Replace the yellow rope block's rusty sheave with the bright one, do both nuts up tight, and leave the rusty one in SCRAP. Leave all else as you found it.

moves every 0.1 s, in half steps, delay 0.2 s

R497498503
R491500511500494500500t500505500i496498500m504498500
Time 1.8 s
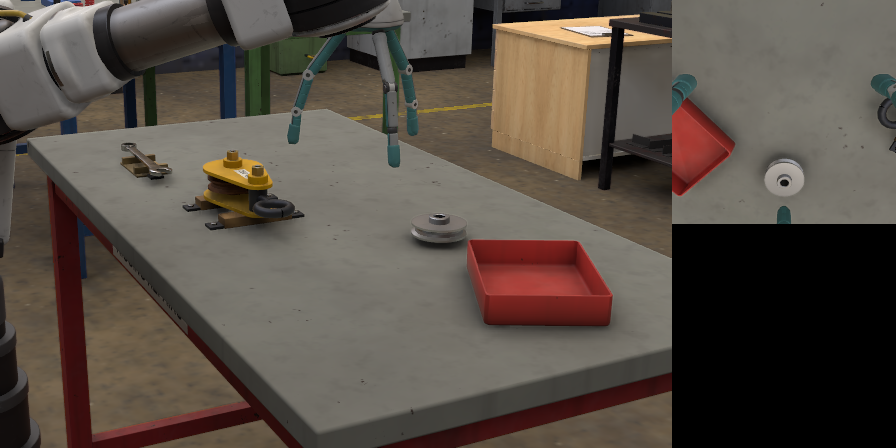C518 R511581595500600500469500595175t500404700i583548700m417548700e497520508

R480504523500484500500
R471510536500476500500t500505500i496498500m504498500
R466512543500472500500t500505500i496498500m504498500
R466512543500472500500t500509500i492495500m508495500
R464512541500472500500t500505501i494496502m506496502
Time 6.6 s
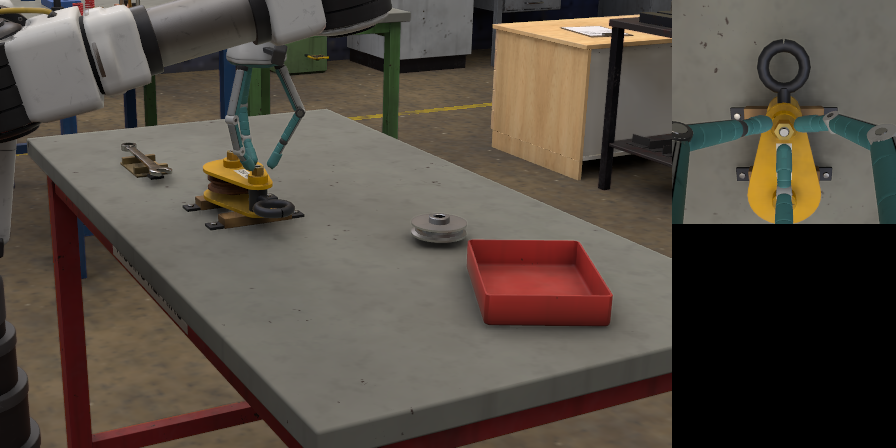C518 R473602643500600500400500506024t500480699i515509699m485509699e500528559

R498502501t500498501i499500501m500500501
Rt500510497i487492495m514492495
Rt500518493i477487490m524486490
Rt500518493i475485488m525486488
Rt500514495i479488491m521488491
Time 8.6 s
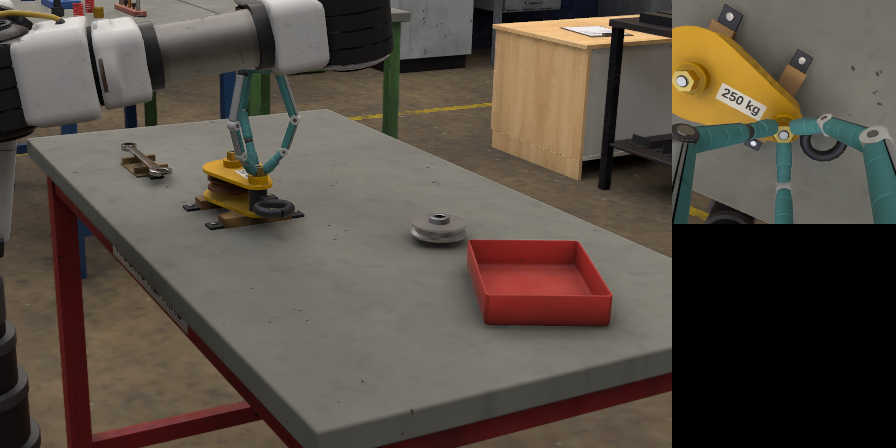C518 R473603643500600500545500411011t500488698i510506699m490506698e502538560

R498496501500366500500
R497496500500366500500
R497496500500366500500
R496498501500364500500
R496496501500364500500
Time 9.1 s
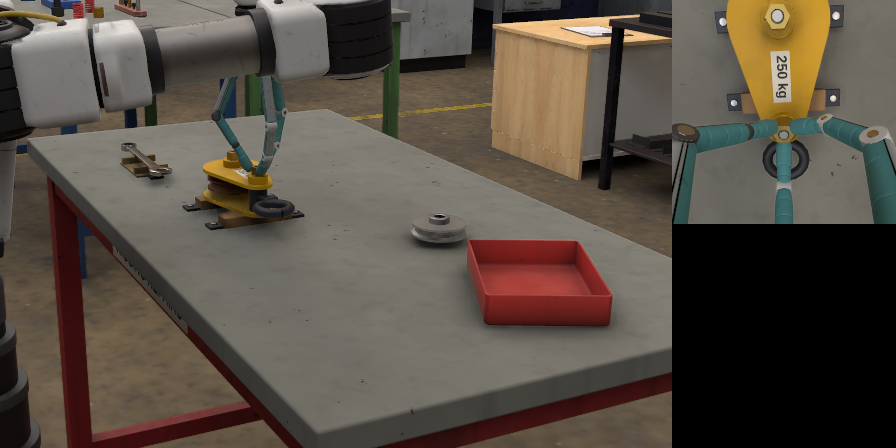C518 R473603643500600500600500499011t500488698i510506699m490506698e502540560

R497496500500364500500
R497496500500366500500
R497496500500366500500t500507497i488493495m512494495
R497496500499366498500t500499500i499500500m500499500
R498498501499388498500i501500500m499500500
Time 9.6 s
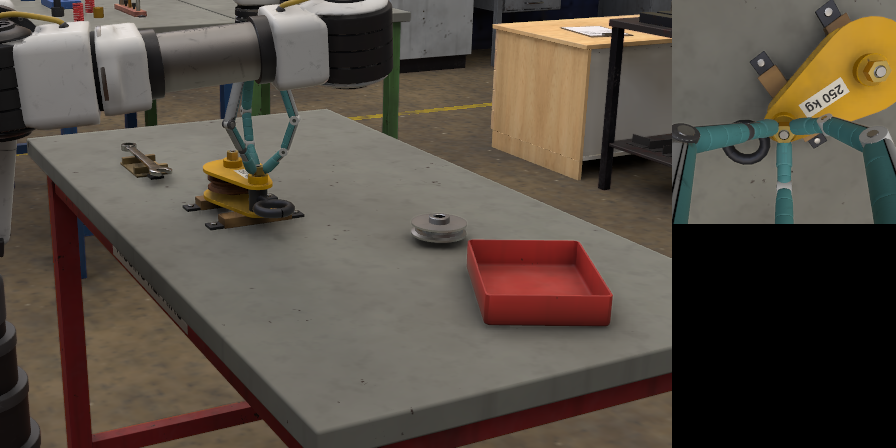C518 R473603643500600500555500584011t500488698i510506699m490506698e502543560

R498498501499432498500t500498500i501500500m499501500
R498498501500470500500t500498500i502500500m499502500
Rt500498500i502500500m499502500
Rt500498500i503500499m498502500
Rt500499500
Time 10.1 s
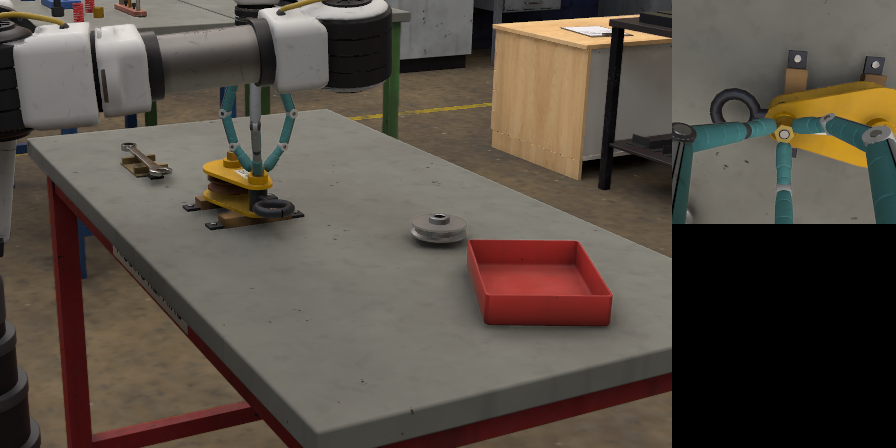C518 R473603643500600500498500600017t500485698i513508699m487508699e502544561

R496498501500508500500t500499501i503502500m497501500
R496498501500546500500t500498501m497501500
R496498501500592500500t500497501
R498500501499624498500e498488501
R498500501500638500500i501501500
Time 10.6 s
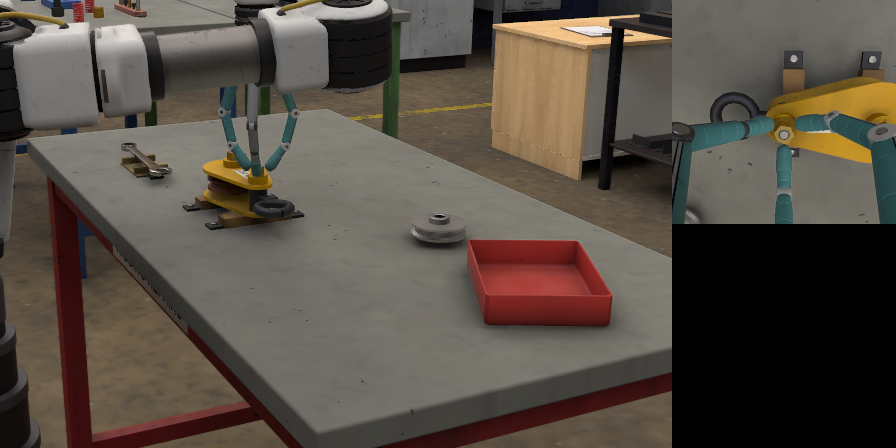C518 R472603643500600500512500599025t500482699i517510699m483510699e502544560

R498498501500640500500
R498498501500642500500
R498498501500642500500
R497498503500642500500
R496498501500640500500
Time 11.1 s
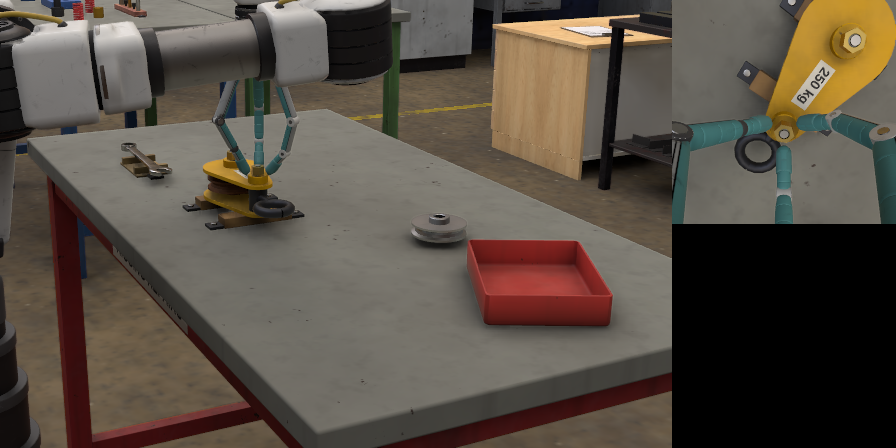C518 R473603643500600500590500543027t500480699i518511699m483510699e502542560

R497498500500640500500
R497498500500642500500e499484496
R498498501500642500500
R497498503499642498500
R497498503499642498500
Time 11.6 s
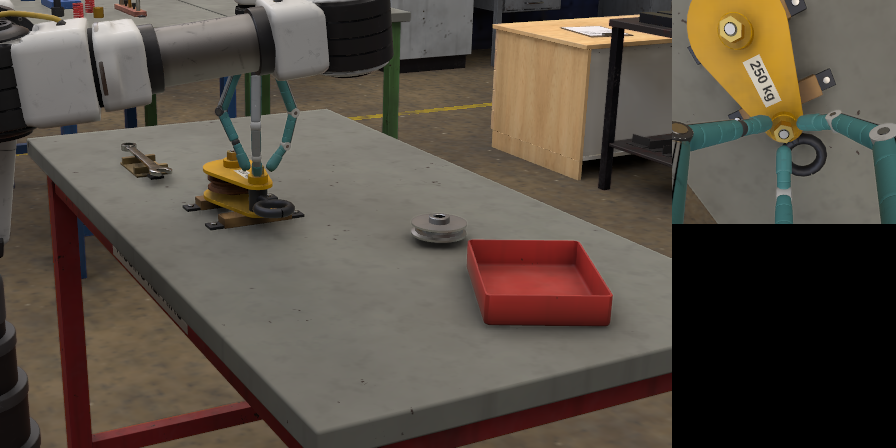C518 R473603643500600500582500443027t500480699i518511699m483510699e502539560

R497498503499642498500
R497498500502642499500
R497498500502640499500
R497498500500640500500
R497498503500640500500
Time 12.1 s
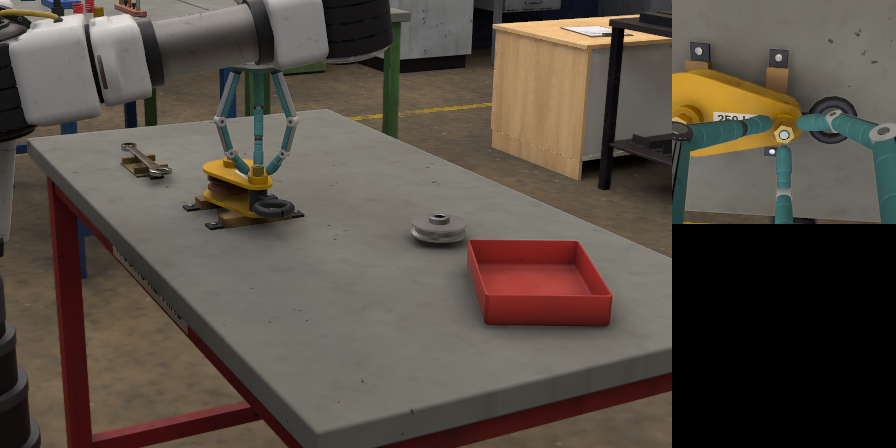C518 R473603643500600500492500400027t500480699i518511699m483510699e502536560

R498500501500642500500
R498498501499642498500e496474495
R497498500500642500500
R497498503500642500500
R497498503500642500500t500501500i499499500m501499500
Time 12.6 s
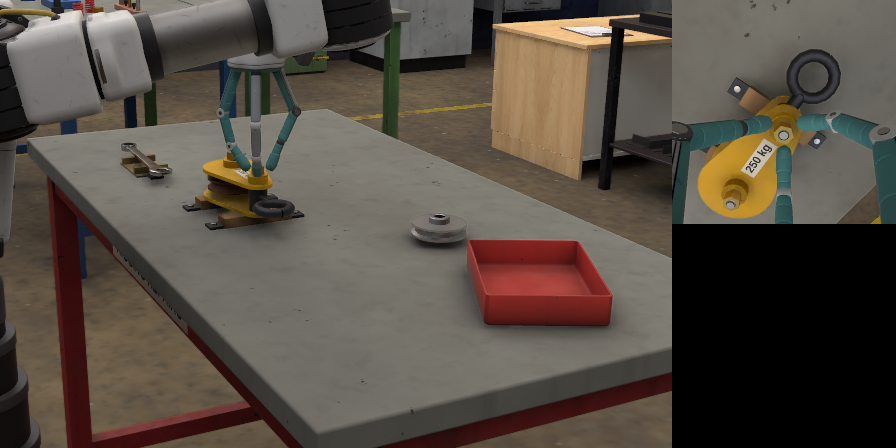C518 R473603643500600500410500457027t500480699i518511699m483510699e501532559

R498498501500642500500t500504500i497498500m503498500
R497498500500634500500
R497498500500600500500t500504500i497498500m503498500
R496498501500552500500t500504500i497498500m503498500
R498498501500480500500i497498500m503498500
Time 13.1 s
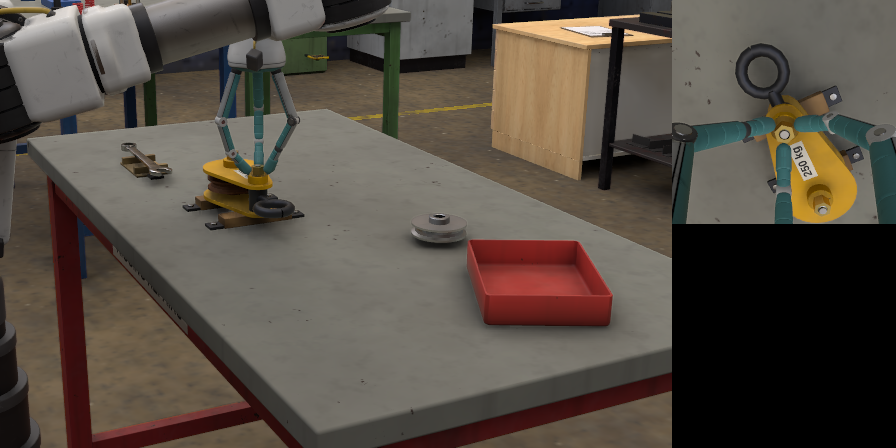C518 R473603643500600500412500547021t500484699i515509699m485508699e500527559

R498498501500418500500t500504500i497498500m503498500
R498498501500378500500t500499500i497498500m500501500
R497498503500364500500t500502499i497498499m504499499
R497500503499360498500t500509496i488492495m513494495
R497498503499358498500t500517494i480487491m522488491
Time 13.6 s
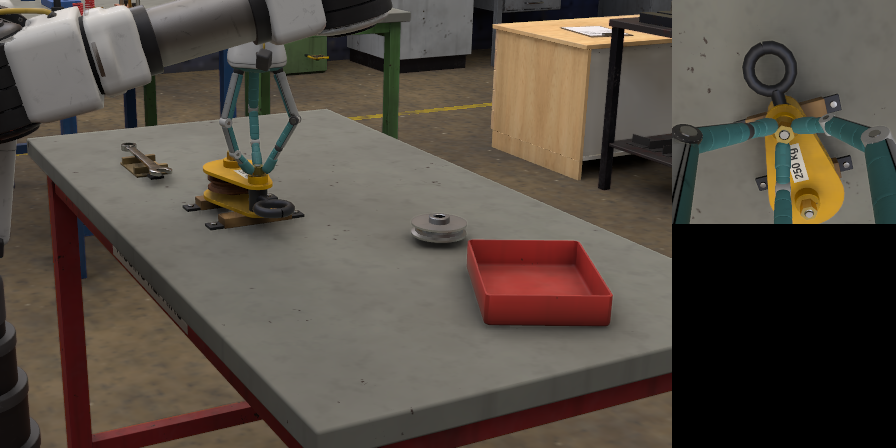C518 R473603643500600500403500523016t500486699i512508700m487507699e500528558

R496498501500358500500t500519493i477485489m524487489
R497498500500358500500
R497498500500358500500
R497498500500358500500m522487490
R497498500500358500500i478487490e501512502
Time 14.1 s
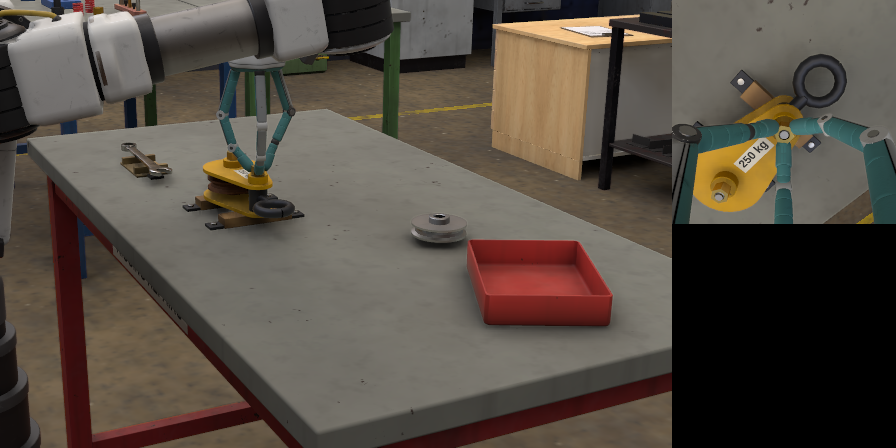C518 R473603643500600500431500428012t500488698i511506699m489506699e501533559

R497498500500358500500
R497498500500358500500
R497498500500358500500
R497498500500360500500
R497498500500360500500
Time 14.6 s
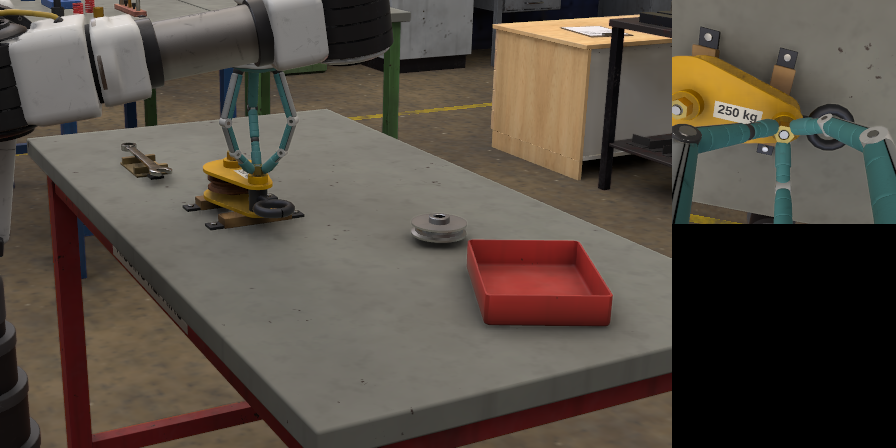C518 R473603643500600500529500404012t500488698i510506699m489505699e502536560

R497498500500358500500
R497498500500358500500
R498498501500358500500
R498498501500358500500
R498498501500358500500
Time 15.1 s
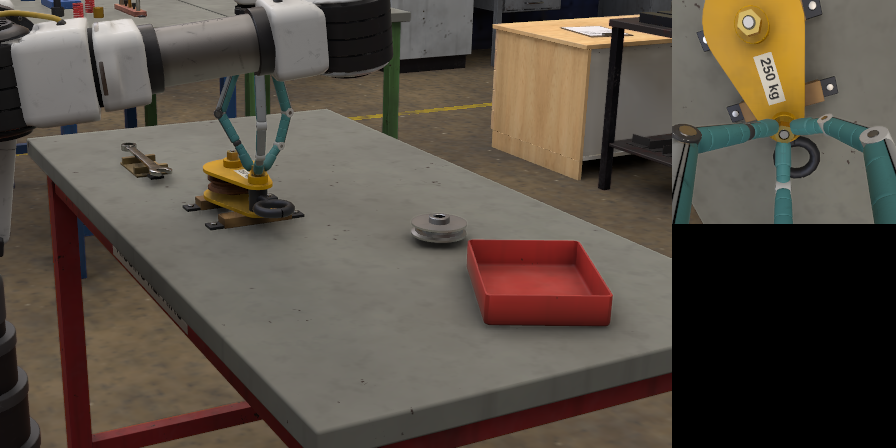C518 R473603643500600500597500477011t500488698i511506699m489505699e502540560

R498498501500358500500
R498498501500360500500i479486490
R498498501500360500500t500513496i484489493m517491493
R498498501500358500500t500504499i494496498m506497498
R498498501500366500500t500499500i500501500m499500500
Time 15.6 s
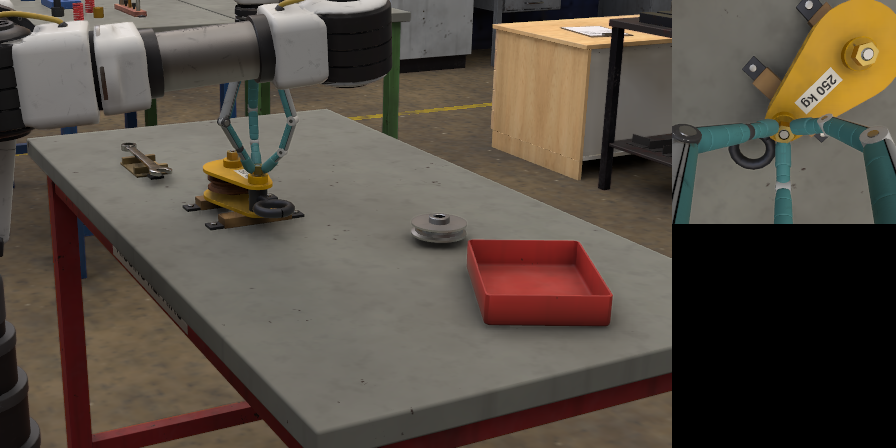C518 R473603643500600500569500572012t500488698i511506699m489506699e502542560

R497498500499404498500t500499500i501501500
Rt500499500i501501500m498501500
Rt500498500i502500500m498501500
R497498503500496500500t500496500i503501500m497502500
hold
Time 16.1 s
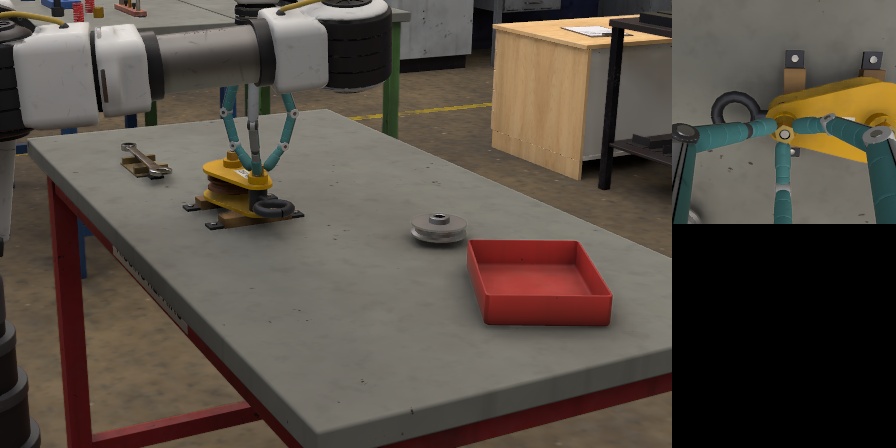C518 R473603643500600500503500600017t500485699i513509699m487506699e502544561

Rt500499500i502501500m498502500
Rt500499500i502501500
R497498500500524500500t500499500m499502500
R497498500500564500500t500498500m499501500
R497498500500602500500i501500500e500488494
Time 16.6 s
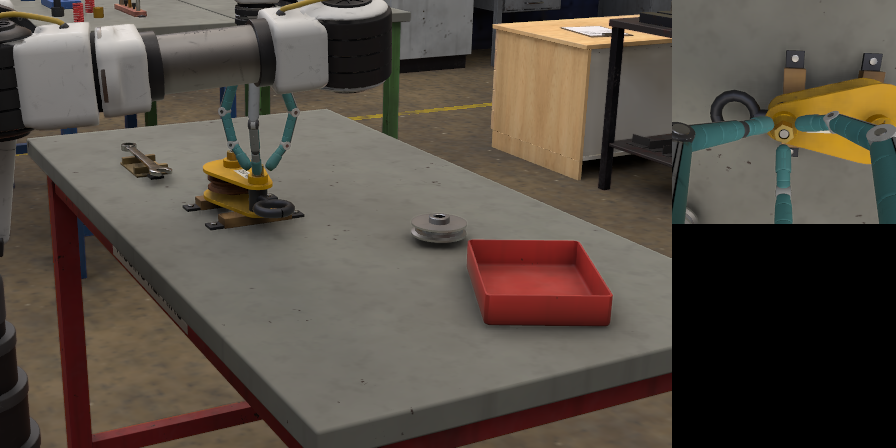C518 R473602643500600500503500600025t500482699i516510700m484509699e502544561

R497498503500622500500
R497498503500630500500
R497498503500632500500
R498500501500632500500t500500501
R497498500500632500500
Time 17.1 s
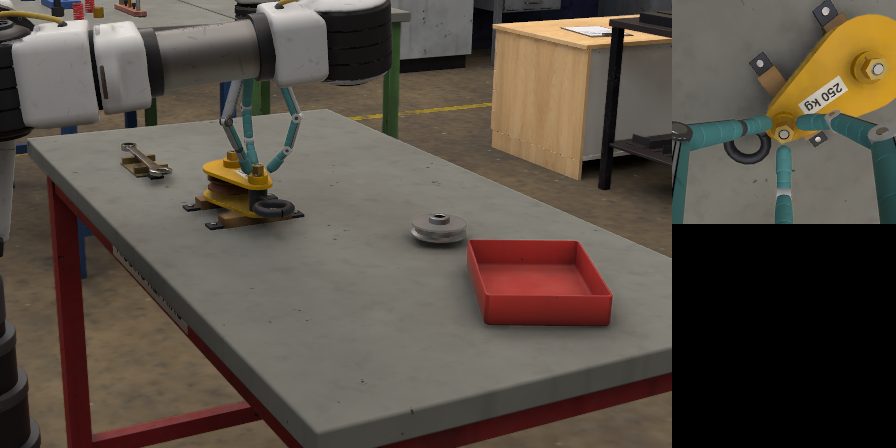C518 R473602643500600500572500570027t500480699i518510700m483510699e502542560

R497498500500632500500
R497498500500632500500
R498498501499632498500
R498498501499632498500
R497498503500630500500
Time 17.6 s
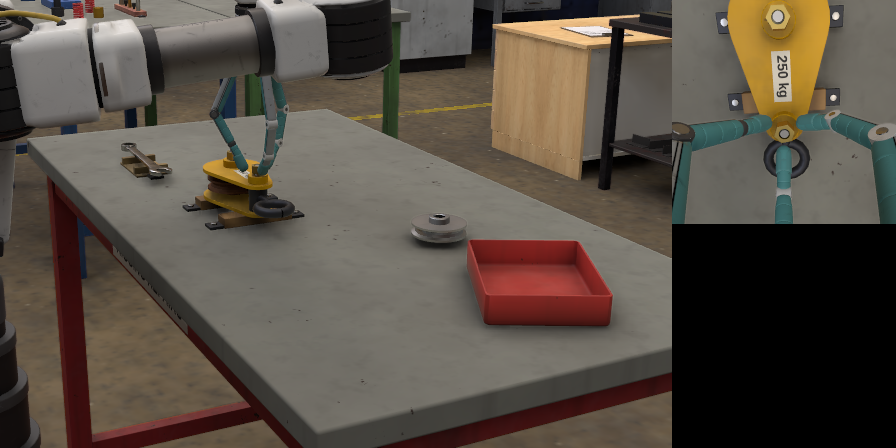C518 R473602643500600500598500479027t500480700i518510700m483510699e502540560

R497500503500630500500
R497498500500632500500
R497498500499632498500e499482496
R498498501499632498500
R497498503502632499500
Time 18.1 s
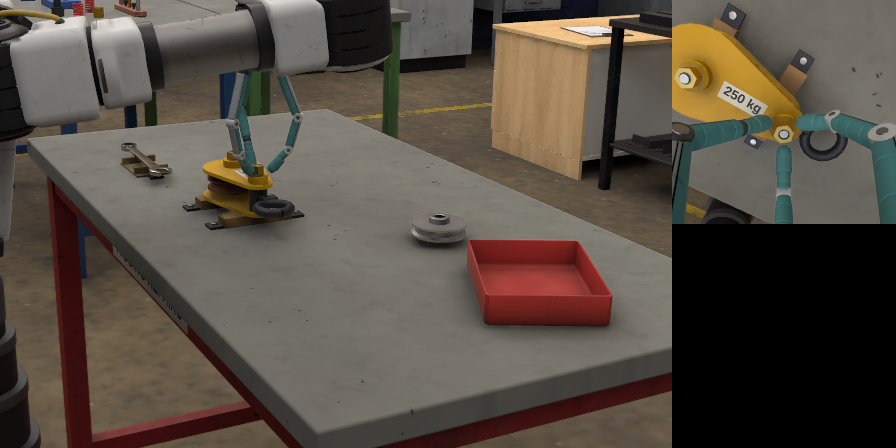C518 R473603643500600500538500407027t500480700i518510700m483510699e502538560

R497498503502632499500
R497498500500632500500
R497500500500632500500
R498498501500632500500
R498498501500630500500
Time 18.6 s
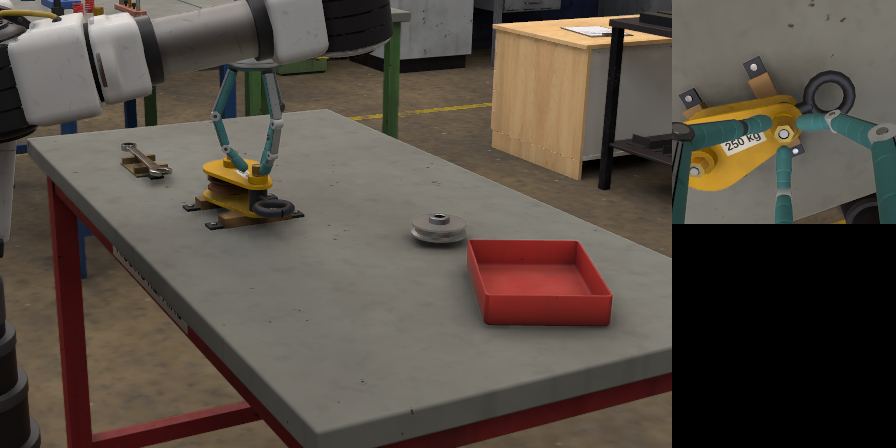C518 R473602643500600500445500417027t500480700i518510700m483510699e501534559

R496498501500630500500
R497500503500632500500
R498498501500632500500e494476500
R498498501500632500500t500506500i496497500m504498500
R497498500500632500500
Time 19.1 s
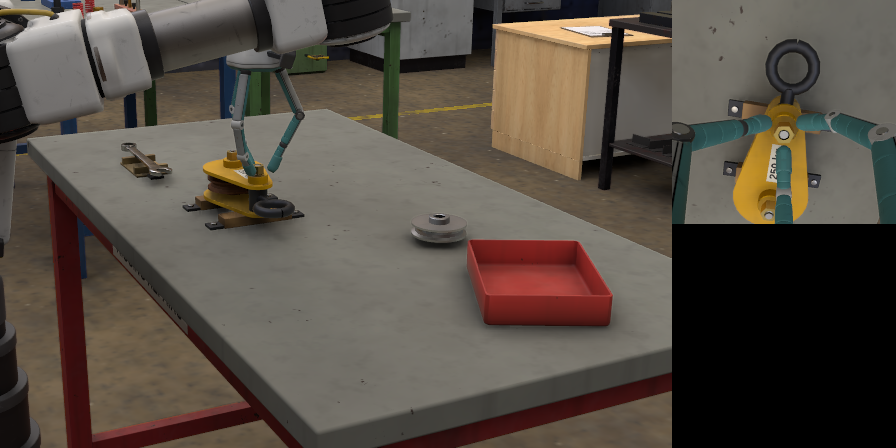C518 R473603643500600500400500499027t500480700i518510700m483510699e501531559

R497498500500616500500t500506500i496498500
R496498501500592500500t500506500i495498500m504498501
R497498503500536500500t500506500i495498500
R497498503500464500500t500501499i495497500m504498500
R497498503498404501500t500506498i495497498m505497498
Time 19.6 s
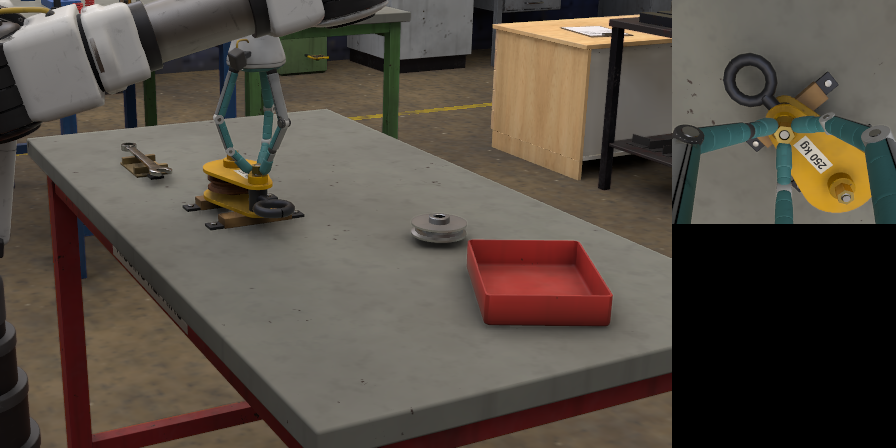C518 R473602643500600500433500574015t500487700i512507700m487507700e500525558

R498498501500374500500t500514495i486492494m514492494
R498498501500366500500t500521492i478487489m523488489
R496498501500364500500t500522491i476485488m524487488
R496498501499362498500m524486488
R496498501500362500500t500520492
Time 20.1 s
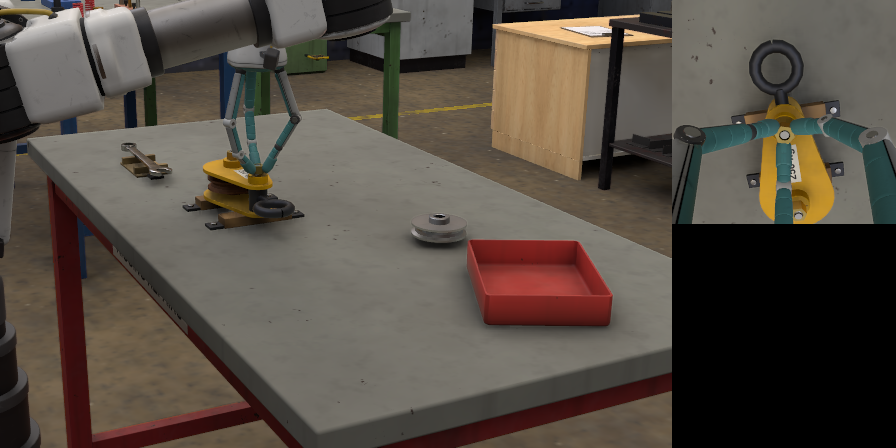C518 R473603643500600500401500511011t500489699i510507699m489506700e501529559

R496496501500362500500m524487489
R496496501500364500500
R496496501500364500500e503516500
R496498501500362500500
R497498500500362500500
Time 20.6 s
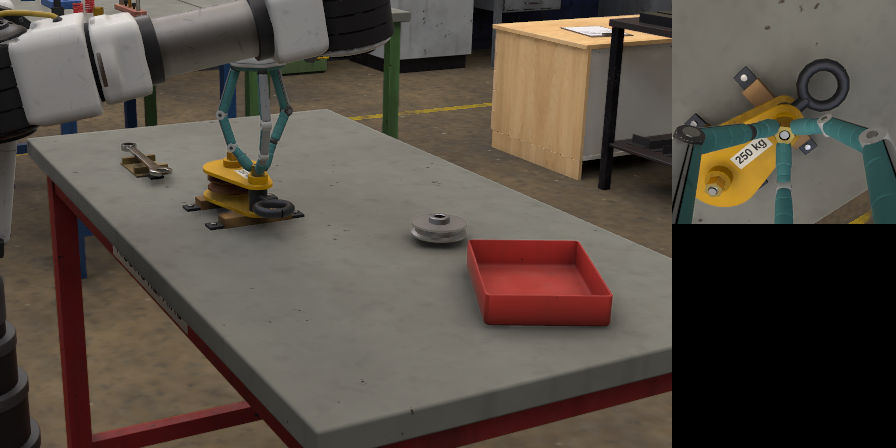C518 R473603643500600500430500428011t500489699i510507699m489506699e501534559

R497498500500362500500
R497496500500364500500
R497496500500364500500i477484489
R497496500500364500500
R497498500500362500500
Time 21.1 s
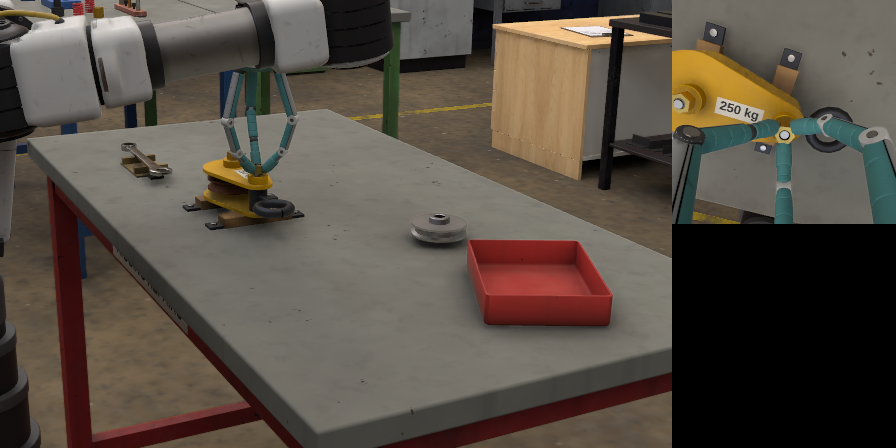C518 R473602643500600500534500406011t500489699i510507699m489506699e502537560

R497498500500362500500
R497496500500362500500
R499496498500362500500e502506496
R500498500500364500500
R498498501500364500500
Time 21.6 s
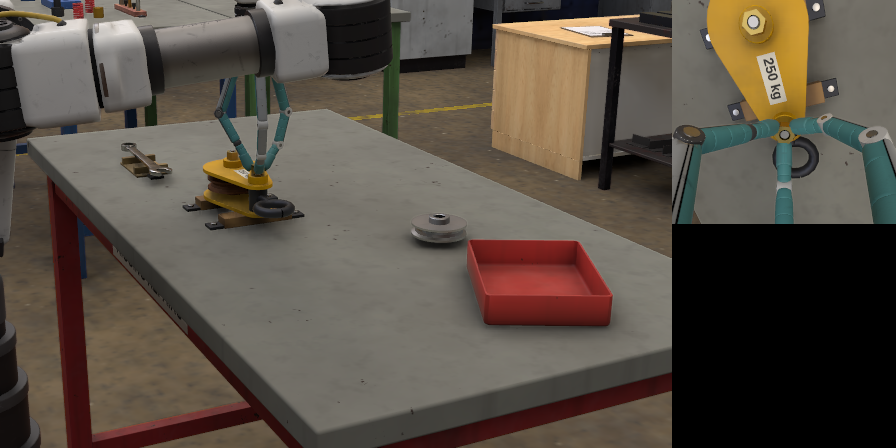C518 R472602643500600500598500479011t500489699i511506699m489506699e502540560

R498498501500364500500
R498496501500362500500
R498496501500362500500
R498496501500362500500t500510497i488492495m512493495
R498498501500362500500t500499500i499500500m500499500
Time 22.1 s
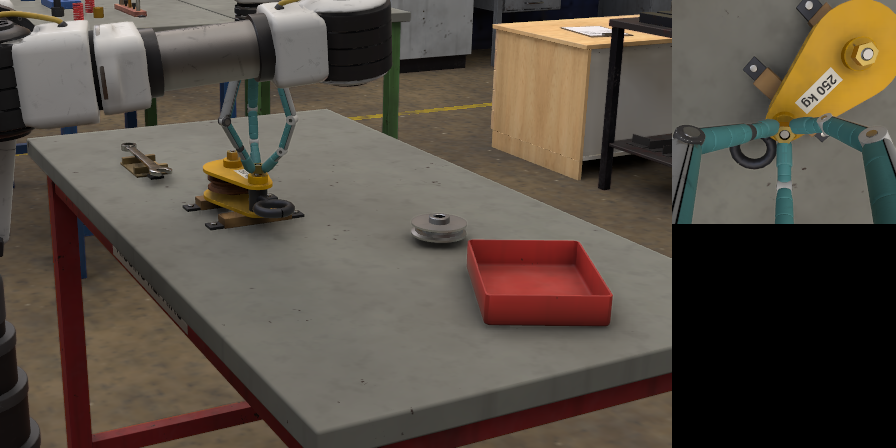C518 R472602643500600500569500572011t500489699i511506699m490507699e502542560

R498498501500388500500i501500500m499500500
R497498503500430500500t500499500i501501500m499501500
Rt500499500i502500500m499502500
Rt500498500i502501500m498502500
Rt500493499i505503499m495503499
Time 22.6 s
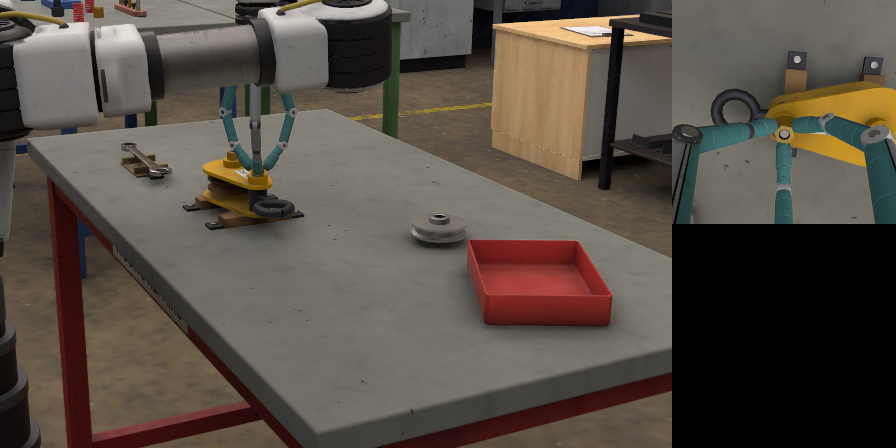C518 R473602643500600500497500600016t500486700i513508700m487507700e502544560

Rt500493499
Rt500496500i503502500m497501500
R497498500499506498500
R497498500499542498500
R497498500500586500500
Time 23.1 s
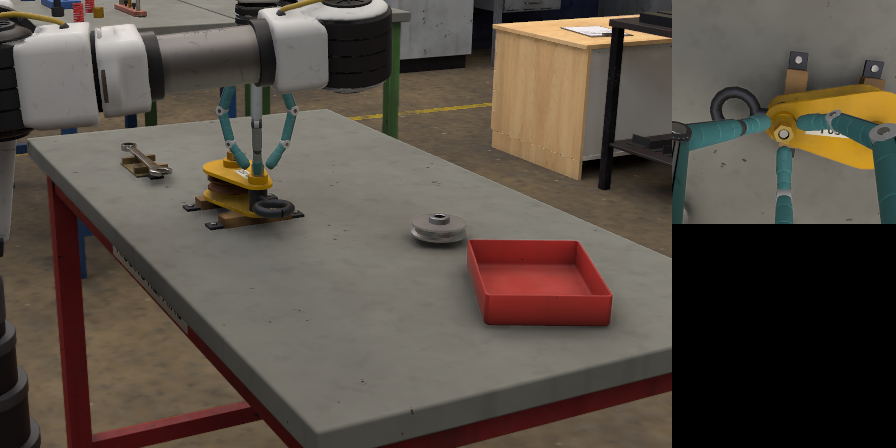C518 R473602643500600500495500600029t500479699i518510699m482510699e502544561

R497498503500622500500
R498498501500636500500
R498498501500640500500
R497498500500642500500
R497498500500642500500e500486494
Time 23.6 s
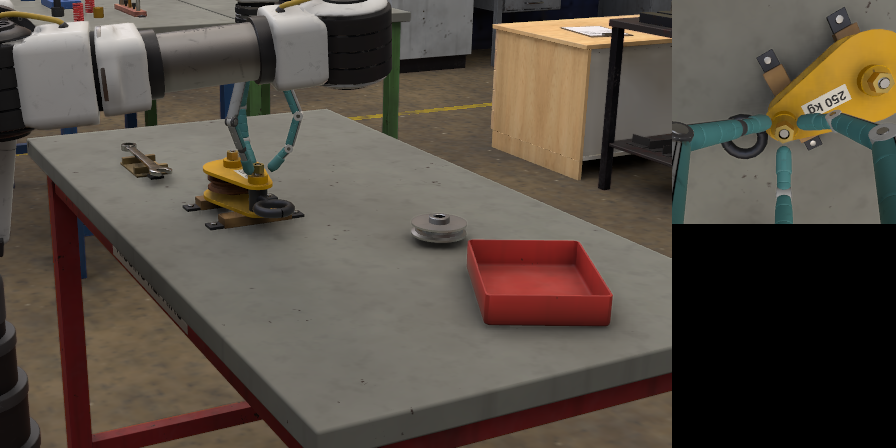C518 R473602643500600500561500579028t500479700i518511700m482510699e502543561

R497498503500642500500
R497498503499640498500
R498498501499640498500
R497498500500642500500
R497498500502642499500
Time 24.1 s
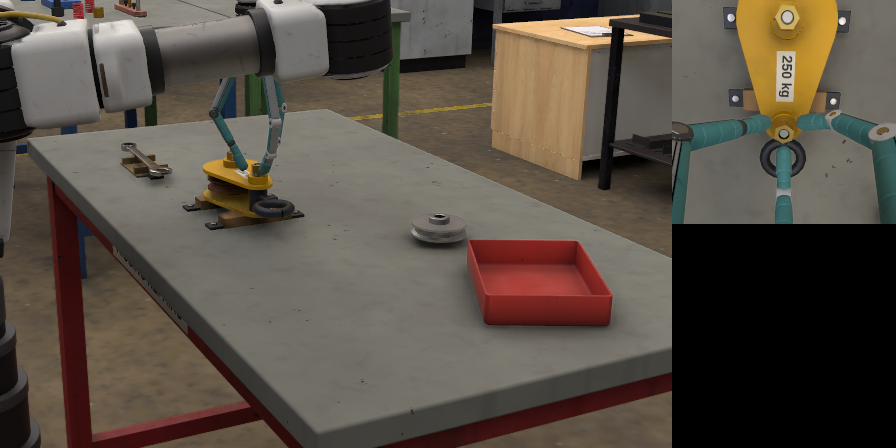C518 R473602643500600500599500487028t500479700i518511700m482510699e502540560

R497498500502642499500
R497498503499642498500
R497500503500642500500
R497500503500640500500
R498498501500640500500
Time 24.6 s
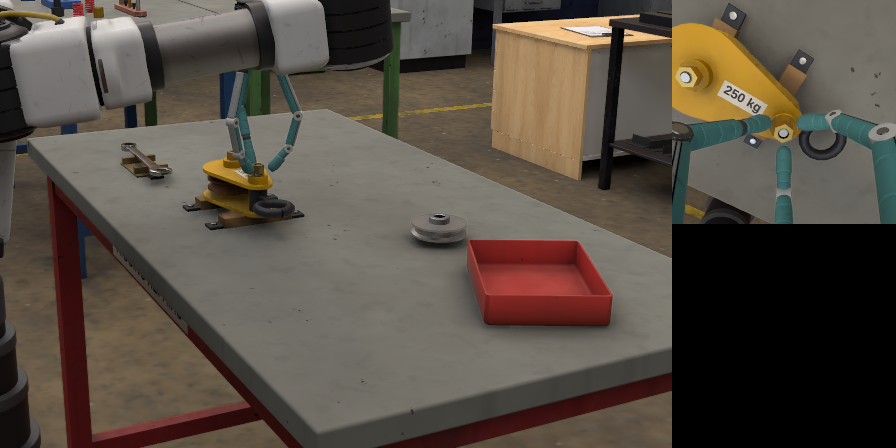C518 R473602643500600500538500407028t500479700i518511700m482510699e502537560

R497498500500642500500e498478494
R497498500500642500500
R497498500499642498500
R498498501500640500500
R497498503500642500500
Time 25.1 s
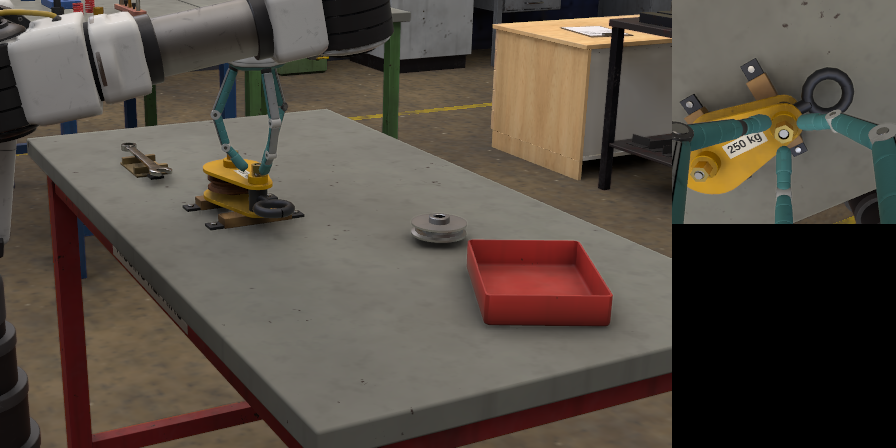C518 R473602643500600500439500421028t500479700i518511700m482510699e501534559

R497498503500642500500
R497498500500642500500t500503500i498499500m502499500
R497498503500640500500t500505500i495497500m504498500
R498500501500636500500t500505500m504498500
R498498501500604500500t500505500i495497500m504498500
